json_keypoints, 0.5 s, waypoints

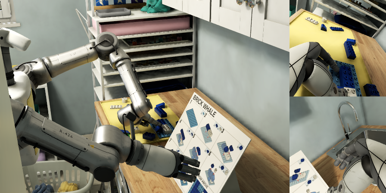R 534 -514 245, 67 47 -57, 57 -82 0, 49, tips 13 18 134, 25 83 135, 7 84 136, -11 84 131. L 648 174 45, 83 11 -55, 22 -97 13, 26, tips 14 -21 134, 16 -80 135, 7 -47 80, -11 -43 71. Base. Camera 220 -1362 796, 22 90 -36, 97 -25 -4
{"right": {"points": [453.5, -570.7, 313.6, 514.5, -485.8, 245.2, 554.4, -542.7, 245.5], "thumb": [13.2, 17.9, 134.2], "index": [24.6, 83.2, 135.3], "middle": [6.6, 84.0, 135.8], "ring": [-11.2, 84.3, 131.4]}, "left": {"points": [549.0, 160.3, 110.6, 653.6, 151.8, 47.9, 643.4, 196.3, 41.9], "thumb": [13.7, -21.3, 134.4], "index": [16.1, -80.5, 135.4], "middle": [6.6, -46.6, 80.2], "ring": [-10.7, -43.4, 71.1]}, "base": [0.0, 0.0, 0.000]}

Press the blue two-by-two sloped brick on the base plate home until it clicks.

{"right": {"points": [455.2, -570.3, 313.1, 516.1, -485.6, 244.4, 555.9, -542.2, 244.6], "thumb": [13.1, 18.3, 134.2], "index": [24.6, 83.4, 135.4], "middle": [6.9, 84.1, 135.3], "ring": [-11.3, 84.8, 131.3]}, "left": {"points": [549.7, 161.0, 92.8, 652.9, 152.8, 28.0, 642.9, 197.2, 22.6], "thumb": [13.4, -21.3, 133.9], "index": [16.0, -80.2, 135.3], "middle": [6.6, -46.8, 80.5], "ring": [-10.7, -43.1, 71.0]}, "base": [-0.1, 0.0, 0.000]}
